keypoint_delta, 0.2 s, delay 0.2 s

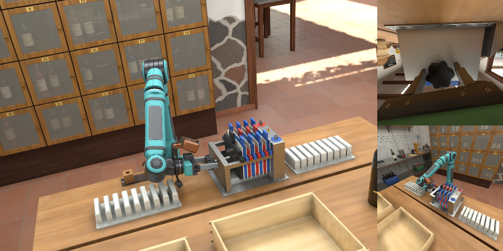R -5 832 1258, 96 14 24, -27 20 94, 66. Base. Camera 1829, -5 46 88, 99 12 0

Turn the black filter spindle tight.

R498504506499456503509530468 B500500500
